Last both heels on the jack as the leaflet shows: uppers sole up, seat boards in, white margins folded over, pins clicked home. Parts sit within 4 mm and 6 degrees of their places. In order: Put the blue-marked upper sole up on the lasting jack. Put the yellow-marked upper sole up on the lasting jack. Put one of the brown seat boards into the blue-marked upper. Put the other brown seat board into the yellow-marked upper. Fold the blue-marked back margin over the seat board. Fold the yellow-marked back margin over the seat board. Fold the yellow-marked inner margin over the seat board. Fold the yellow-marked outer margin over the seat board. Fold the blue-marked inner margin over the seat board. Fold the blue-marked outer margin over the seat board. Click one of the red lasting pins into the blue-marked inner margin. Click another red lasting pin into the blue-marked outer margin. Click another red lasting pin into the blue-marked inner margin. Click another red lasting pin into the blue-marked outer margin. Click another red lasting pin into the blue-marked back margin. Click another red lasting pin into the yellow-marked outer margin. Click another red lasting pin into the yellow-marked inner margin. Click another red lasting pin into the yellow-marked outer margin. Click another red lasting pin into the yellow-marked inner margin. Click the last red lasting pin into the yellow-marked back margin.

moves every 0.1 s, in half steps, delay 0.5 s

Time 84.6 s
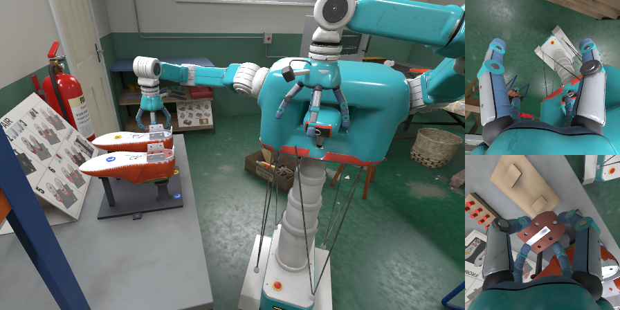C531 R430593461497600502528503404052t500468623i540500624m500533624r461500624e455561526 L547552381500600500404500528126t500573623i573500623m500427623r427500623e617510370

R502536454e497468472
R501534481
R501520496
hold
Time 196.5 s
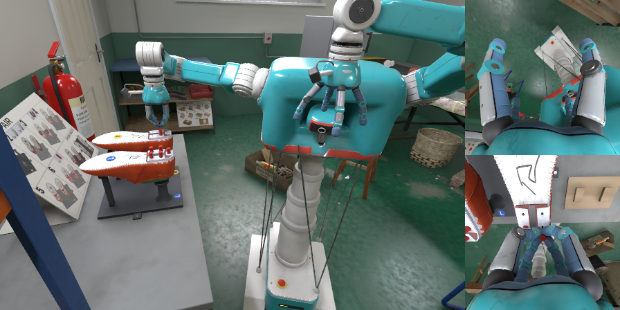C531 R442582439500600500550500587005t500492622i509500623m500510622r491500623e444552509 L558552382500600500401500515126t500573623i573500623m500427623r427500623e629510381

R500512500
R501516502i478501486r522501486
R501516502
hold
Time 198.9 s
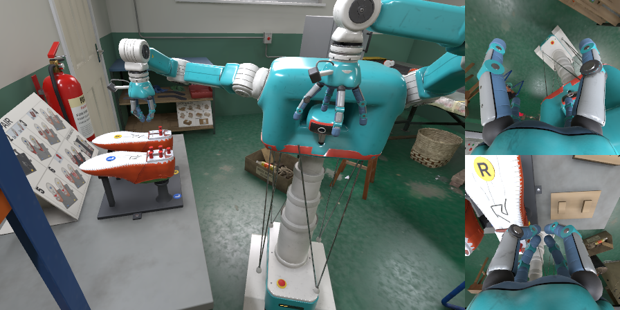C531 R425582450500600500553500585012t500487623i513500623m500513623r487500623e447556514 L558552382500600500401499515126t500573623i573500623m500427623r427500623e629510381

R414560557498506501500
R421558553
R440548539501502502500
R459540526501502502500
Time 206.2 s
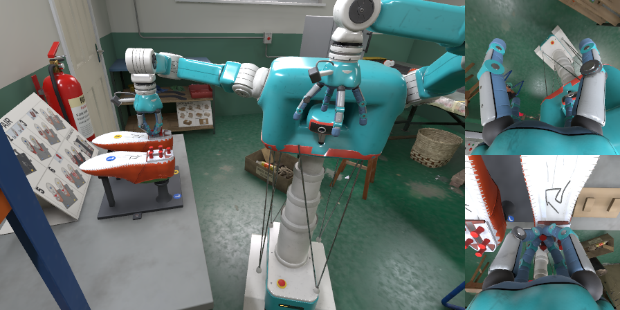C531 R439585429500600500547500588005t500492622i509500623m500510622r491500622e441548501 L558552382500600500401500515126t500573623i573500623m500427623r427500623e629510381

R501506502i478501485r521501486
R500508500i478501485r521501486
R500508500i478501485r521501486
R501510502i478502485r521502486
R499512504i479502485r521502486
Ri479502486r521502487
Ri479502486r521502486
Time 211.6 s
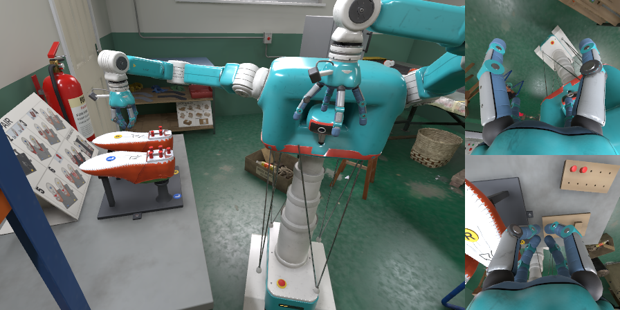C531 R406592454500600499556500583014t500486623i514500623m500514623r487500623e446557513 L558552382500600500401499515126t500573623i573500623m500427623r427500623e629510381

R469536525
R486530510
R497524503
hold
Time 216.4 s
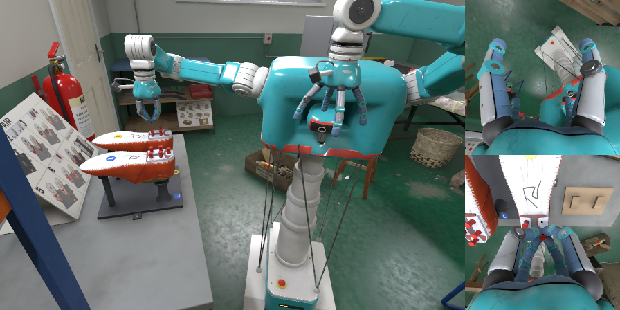C531 R436578437500600500547500588005t500491622i509500623m500510622r491500622e443550506 L558552382500600500401500515126t500573623i573500623m500427623r427500623e629510381

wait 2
R502500499
R502502499
R502504499
R502504501
R502506501e503494503
R501508502
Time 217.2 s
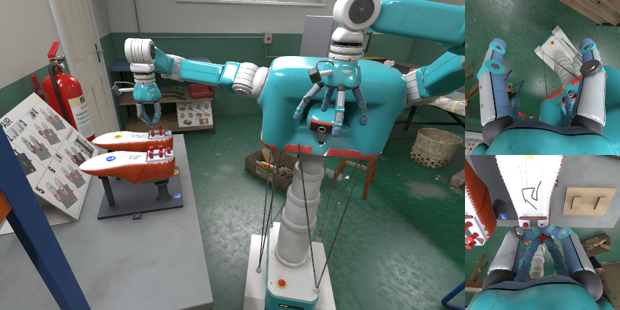C531 R436580437500600500547500588005t500491622i509500623m500510622r491500622e443551507 L558552382500600500401500515126t500573623i573500623m500427623r427500623e629510381

R501508502
R500508500
R500510500
R501510502
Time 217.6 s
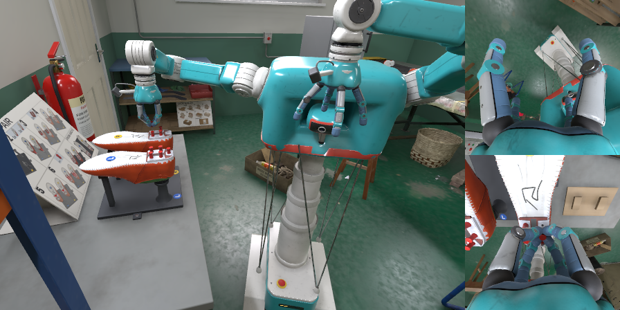C531 R437581437500600500547500588005t500491622i509500623m500510622r491500622e443552507 L558552382500600500401500515126t500573623i573500623m500427623r427500623e629510381

R502510501
R502512501
R500514500500500500500
R500516500
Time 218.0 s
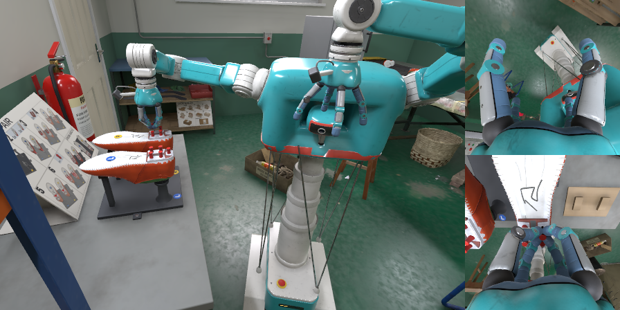C531 R437583437500600500547500588005t500491622i509500623m500510622r491500622e444551508 L558552382500600500401500515126t500573623i573500623m500427623r427500623e629511381

R501518502
R501518502
hold
hold
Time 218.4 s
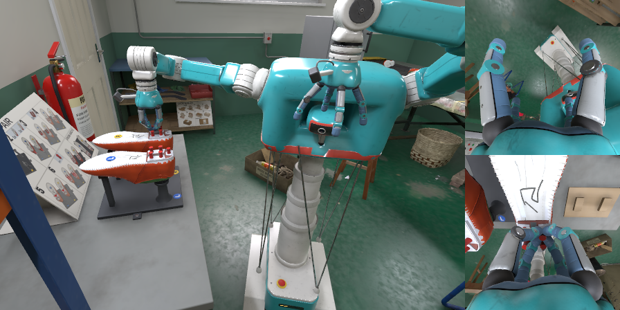C531 R437585437500600500547500588005t500491622i509500622m500510622r491500622e444552508 L558552382500600500401499515126t500573623i573500623m500427623r427500623e629511381

R502502501t500507496i489500494m500490494r511500494
R502494501t500501500i499500500m500499500r501500500
R502494499t500499500i501500500m500501500r499500500
Rt500498500i501500500m500501500r498500500
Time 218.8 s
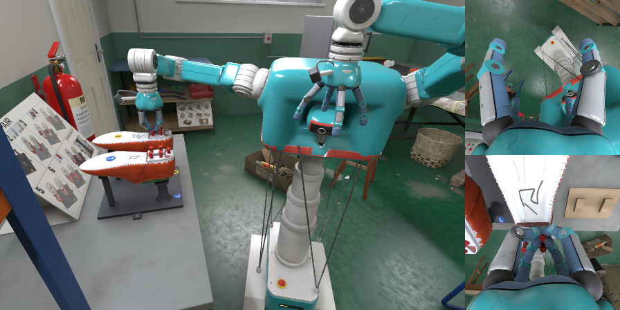C531 R437587437500600499547501588005t500491622i509500622m500509622r491500622e444552508 L558552382500600500401499515126t500573623i573500623m500427623r427500623e629511381

R501496502t500499499r499500499
R501492502
R499470502i499500499
R493452506
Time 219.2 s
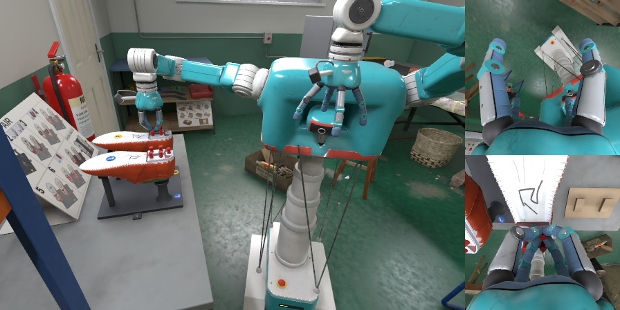C531 R437586437500600500547500588007t500490622i510500623m500510622r490500623e444552508 L558552382500600500401500515126t500573623i573500623m500427623r427500623e629511381

R473462516500502500500i501500500
R450484528500504500500t500499500m500501500r499500500
R423512544500508500500t500498501i502500501m500502501r498500501
R407536554500508500500e514512529
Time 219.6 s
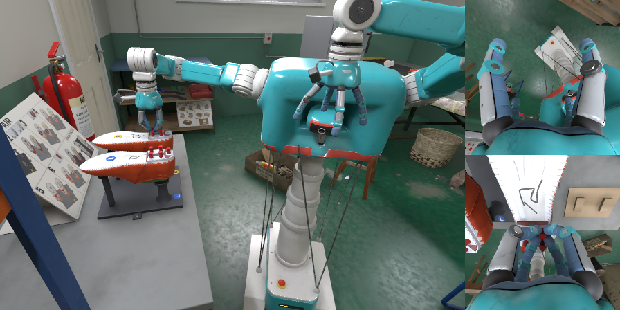C531 R437586437500600500547500588010t500488622i512500623m500512622r489500622e444552508 L558552382500600500401500515126t500573623i573500623m500427623r427500623e629511381

R400552558500510500500e513512525 Le499498498
R398560559500510500500i501500500
R399566556500510500500
R403570555501510502500
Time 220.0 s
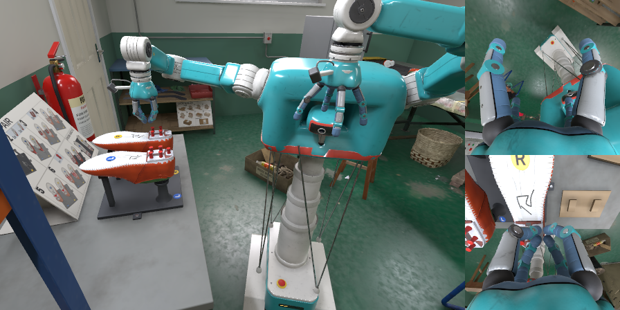C531 R431579440500600500549500587010t500488622i512500623m500511622r489500622e444552508 L558552382500600500401499515126t500573623i573500623m500427623r427500623e629511381

R408570550501510502500
R415568546500508500500
R435558534500506500500r499500500
R455548525
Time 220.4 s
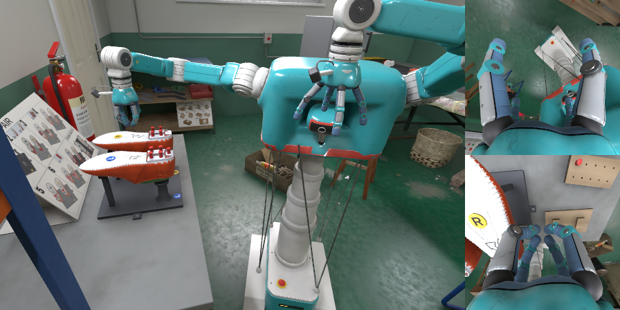C531 R410589451501600499555500584013t500487623i513500623m500513623r487500623e446555513 L558552382500600500401499515126t500573623i573500623m500427623r427500623e629510381

R476536513
R493528504
R500516500
hold
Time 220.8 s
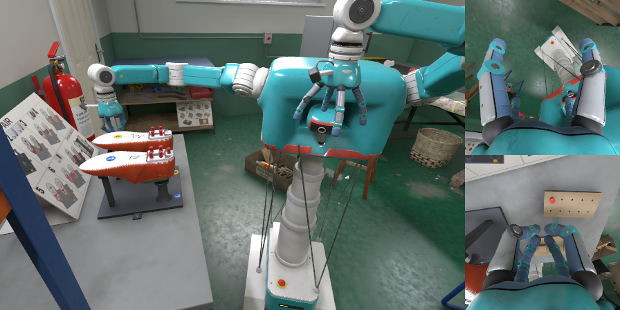C531 R389604462501600499561500579013t500487623i513500623m500513623r487500623e445558510 L558552382499600500401499515126t500573623i573500623m500427623r427500623e629510381

hold
hold
hold
hold
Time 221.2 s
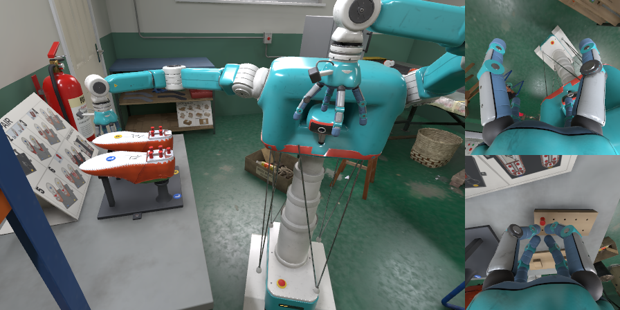C531 R382613466500600499562500579013t500487623i513500623m500513623r486500623e444560507 L558552382500600500401499515126t500573623i573500623m500427623r427500623e629510381

hold
R500512500500502500500
R500526500498502501500
R500532500
R501532502
R500526500
R500516500t500503500i496500500m500496500r504500500
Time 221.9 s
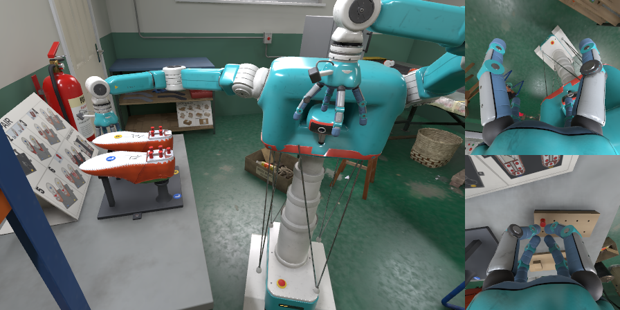C531 R382614466500600499562501579013t500487623i513500623m500513623r486500623e444561507 L558552382500600500401500515126t500573623i573500623m500427623r427500623e629510381

R501506502t500504500i495500500m500495500
R501500502t500504500i495500500m500495500r505500500
Ri499500500m500500499r505500500
Rt500501499i497500498m500497498r502500499
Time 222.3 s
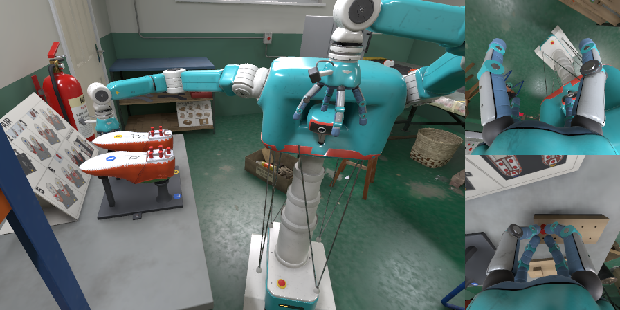C531 R382621466500600499563501578013t500487623i513500623m500513623r486500623e444564507 L558552382500600500401500515126t500573623i573500623m500427623r427500623e629510381

Rt500507496i488500493m500488494r510500494
Rt500511493i481500489m500481490r516500490
Ri482500490m500483490
R500494500i483500490
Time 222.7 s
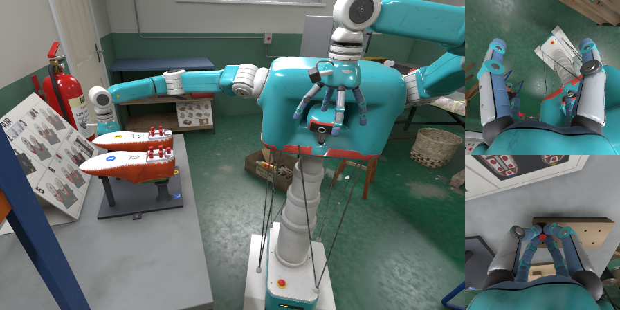C531 R382623466499600499563501578008t500489623i511500624m500511624r489500623e444565507 L558552382500600500401499515126t500573623i573500623m500427623r427500623e629510381

R500474500
R500454500
R504446499500502500500
R514448496500504500500
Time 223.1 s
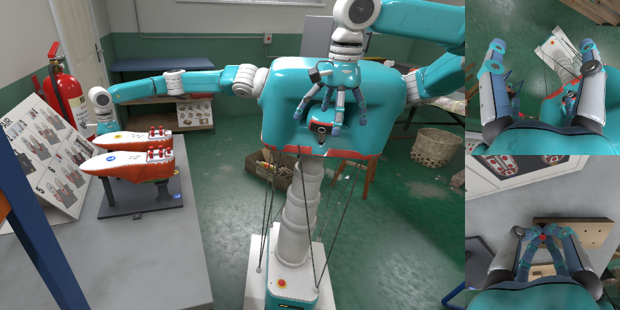C531 R382623466500600499563501578006t500490623i510500623m500510623r491500623e444565507 L558552382500600500401500515126t500573623i573500623m500427623r427500623e629510381

R534444487501510502500
R554436477501514502500
R575426469500520500500
R589422461500526500500t500511494i483500490m500483490r516500490e513490525
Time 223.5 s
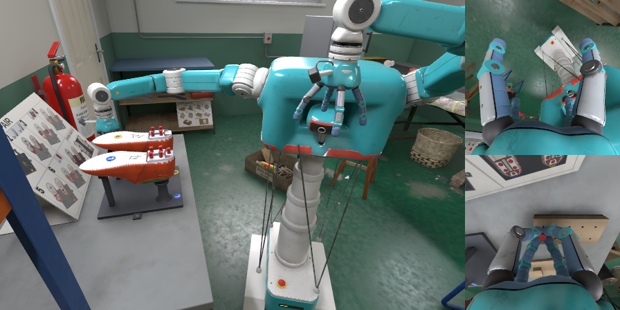C531 R382618466500600498563502578005t500491622i510500623m500509623r491500623e444563507 L558552382500600500401500515126t500573623i573500623m500427623r427500623e629510381

R596422457502528499500t500512493i481500488m500481488r518500488e509494516
R598426457502530499500t500514492i478500486m500479486r520500486
R601430454499530498500i477500485m500478485r521500485
R601434454499530498500r521500486
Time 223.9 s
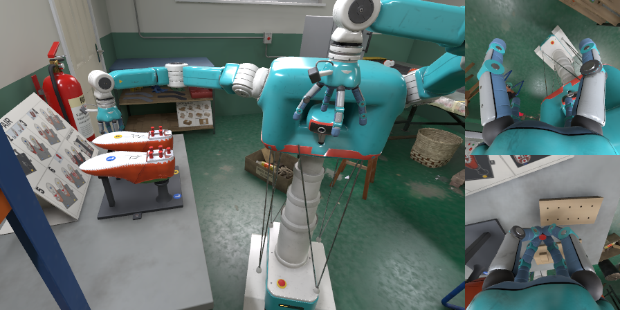C531 R389607462499600499567502574005t500491622i510500623m500509623r491500623e446558512 L558552382500600500401500515126t500573623i573500623m500427623r427500623e629510381

R603436453499530498500
R605442453499530498500
R601454454499524498500
R592466456498520499500e487466466
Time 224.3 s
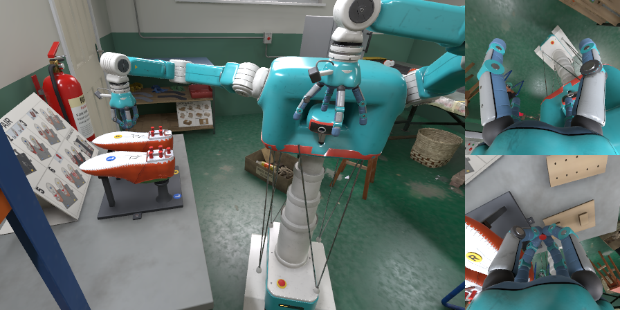C531 R410591454499600500581501559005t500491622i510500623m500509623r491500622e448556515 L558552382500600500401500515126t500573623i573500623m500427623r427500623e629510381

R570490467499516498500
R546514479499512498500
R522528490t500512493i481500488m501481488r517500489
R508530498t500510495i484500491m501484491r514500492
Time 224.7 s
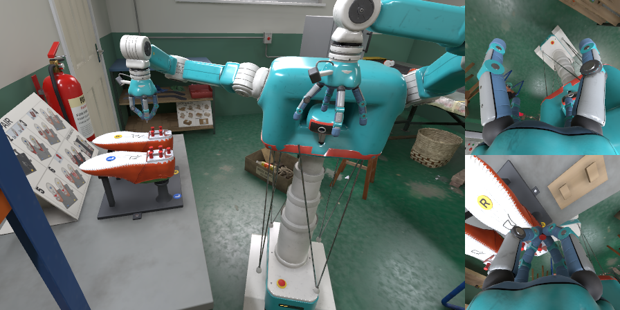C531 R433577444499600500592501540005t500491622i509500623m500509623r491500622e445552511 L558552382500600500401500515126t500573623i573500623m500427623r427500623e629510381

R501518502
Rt500510494m501484491r515500491
Rm501484491
hold
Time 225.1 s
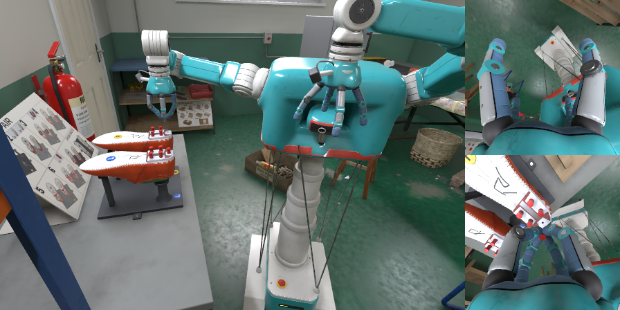C531 R449575437500600500596500529005t500491622i509500623m500509623r491500622e443547506 L558552382500600500401500515126t500573623i573500623m500427623r427500623e629510381

hold
hold
hold
R500500500
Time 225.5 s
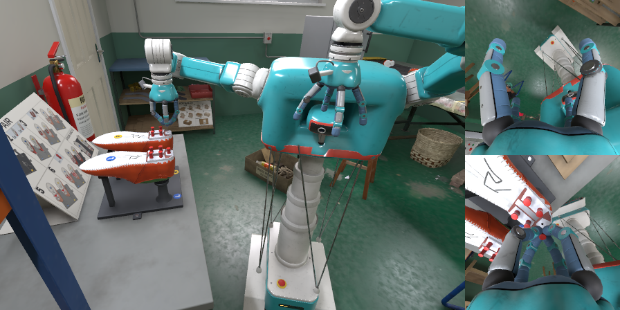C531 R449580437500600500596500528005t500491623i510500623m500509623r491500623e444548507 L558552382500600500401500515126t500573623i573500623m500427623r427500623e629510381

R502506499
R502508499501498502500
R501508502
R501508502
R500510500
R500510500
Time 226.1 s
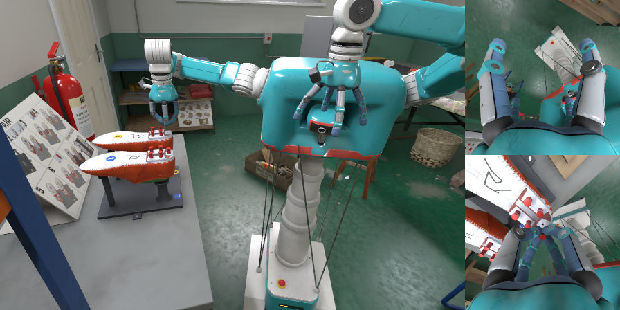C531 R449580436500600500596500528005t500491622i510500623m500509623r491500623e444548507 L558552382500600500401500515126t500573623i573500623m500427623r427500623e629510381

R501510502
R501510502
R501510502t500511494i482500489m501482489r516500490
R500512500t500513493i480500487m501480487r519500488
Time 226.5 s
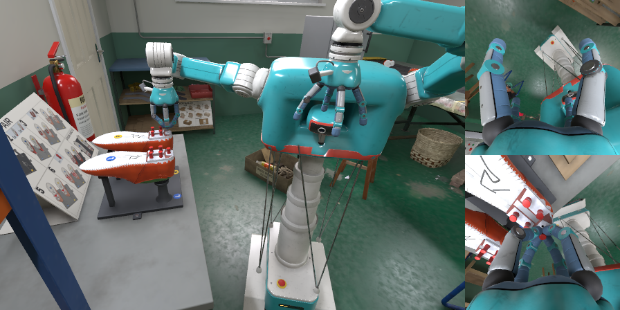C531 R449582437499600500596500529005t500491622i510500623m500509623r491500623e444549507 L558552382500600500401500515126t500573623i573500623m500427623r427500623e629510381

R500514500t500514491i477500485m501478485r521500486
R501516502m501478485
R501516502m501478486
Rm501479486
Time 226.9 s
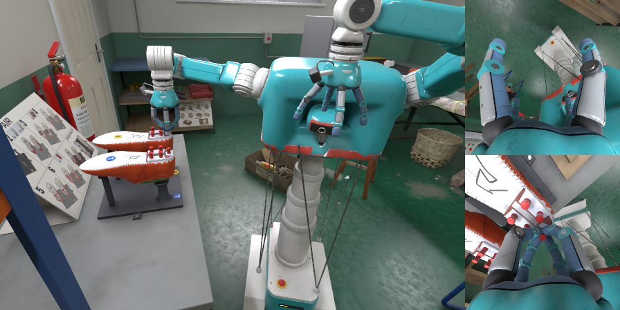C531 R450585436499600500596501529005t500491622i510500623m500509623r491500622e444549508 L558552382499600500401499515126t500573623i573500623m500427623r427500623e629510381

hold
hold
R499500502t500507496i488500494m501489494r511500494
R499496502t500501500i499500500m500499500r501500500
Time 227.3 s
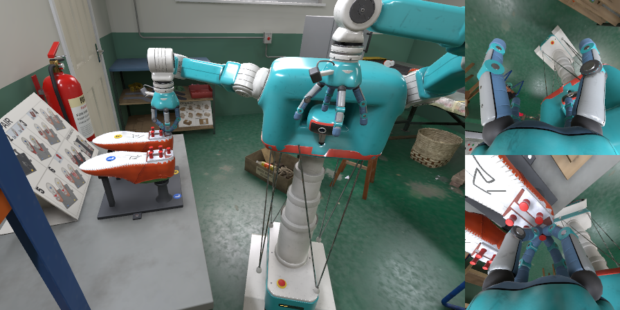C531 R450586436499600500596501529005t500491622i509500623m500509623r491500622e444549508 L558552382499600500401499515126t500573623i573500623m500427623r427500623e629510381

R501496502t500499500i501500500m500501500r499500500
R501496502t500498500i502500500m500502500r498500500
R500496500i501500499m500501499r499500499
R500492500t500501499i499500499m500499499r501500499
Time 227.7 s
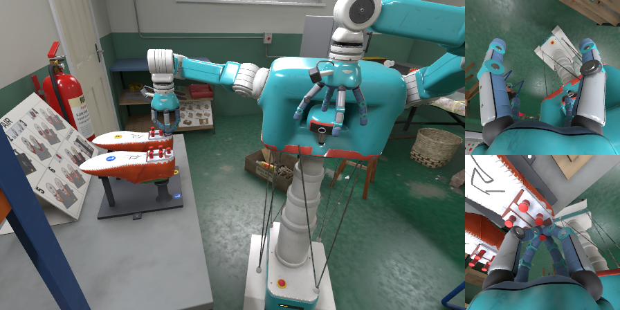C531 R450586436499600500596501529005t500491622i509500623m500509623r491500622e444550508 L558552382499600500401499515126t500573623i573500623m500427623r427500623e629511381

R500470500t500493500i508500500m500508500r492500500
R495444497t500483500i517500500m500517500r483500500
R477424485t500475501i524500500m500524500r475500501
R460416474t500473501i527500500m500528501r472500501
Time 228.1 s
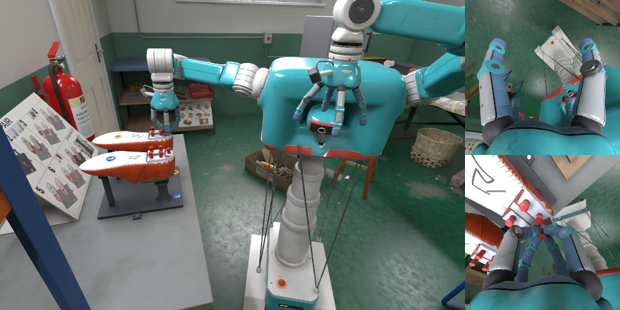C531 R449586437499600500596500529010t500488623i512500624m500511623r489500623e444550508 L558552382500600500401500515126t500573623i573500623m500427623r427500623e629510381

R449418466t500473500i528500500m500529500r471500500e488454449
R449424464t500479500i523500500m500523500r477500500
R459442472500500500500
R472460483
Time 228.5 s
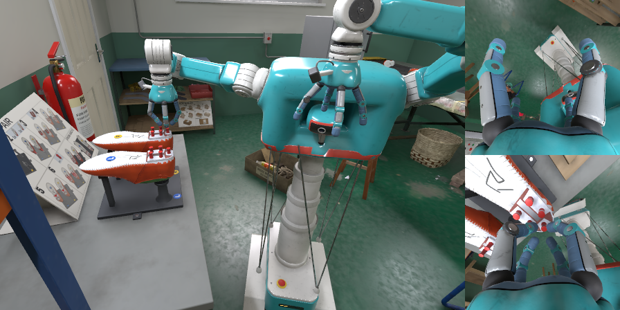C531 R448578436499600500596501529031t500477623i522500623m500521623r479500622e443549506 L558552382500600500401500515126t500573623i573500623m500427623r427500623e629510381

R486478493
hold
R501498502500500500500
hold
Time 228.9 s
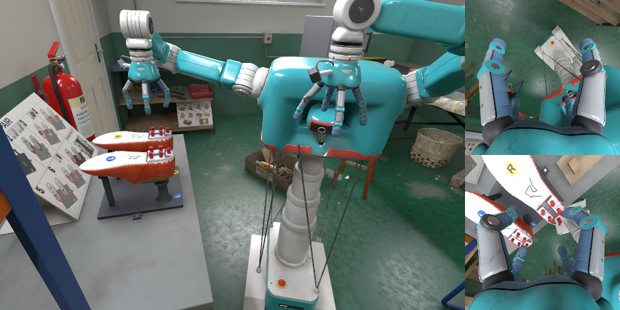C531 R438561428500600500596500529093t500446624i552500624m500552624r448500624e441540496 L558552382500600500401499515126t500573623i573500623m500427623r427500623e629510381

hold
hold
Rm500501500
hold
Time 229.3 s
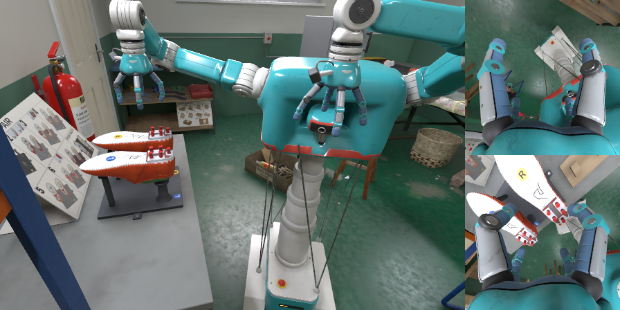C531 R435557427499600500596501529099t500443624i556500624m500556623r444500623e440537492 L558552382500600500401500515126t500573623i573500623m500427623r427500623e629510381

hold
hold
hold
hold
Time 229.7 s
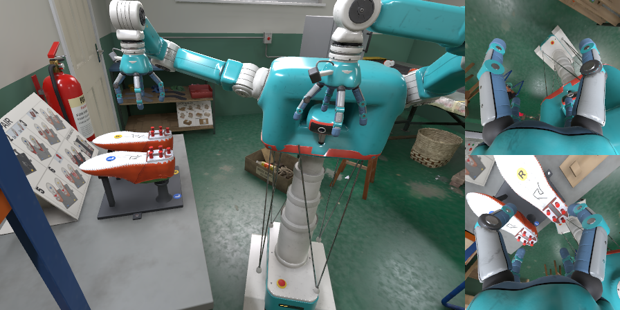C531 R436558427500600500596500529099t500443624i556500624m500556623r444500623e440537492 L558552382500600500401500515126t500573623i573500623m500427623r427500623e629510381

R500498500
hold
hold
hold
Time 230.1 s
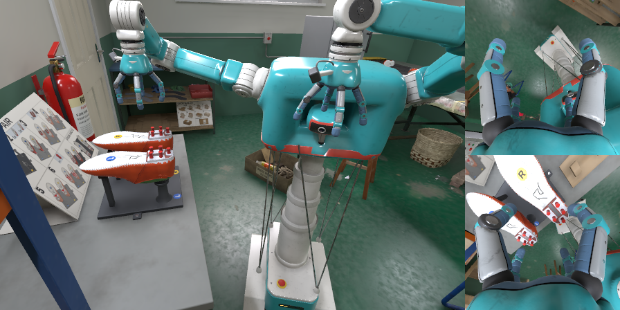C531 R435558427500600500596500529100t500443624i556500624m500556623r444500623e440537492 L558552382500600500401500515126t500573623i573500623m500427623r427500623e629510381

done
